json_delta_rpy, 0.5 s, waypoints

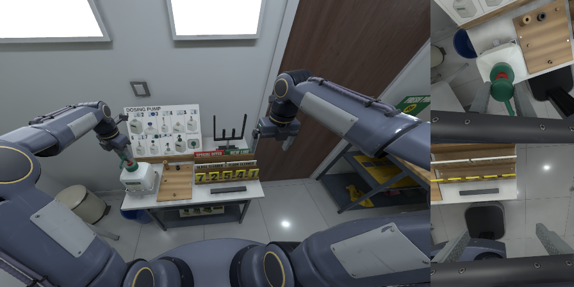R 377 -237 1180, 0 0 -100, 0 -100 0, 110. L 505 344 1065, 0 0 -100, -46 -89 -1, 36. Base. Camera 52 -9 1552, 70 -8 -71, -11 -99 0

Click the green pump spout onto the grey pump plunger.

{"right": {"position": {"x": -0.4, "y": -0.7, "z": -0.1}}, "left": {"position": {"x": -0.8, "y": -0.4, "z": -16.3}, "rotation": {"roll": -0.1, "pitch": 0.1, "yaw": 0.0}, "grip": 0.24}}
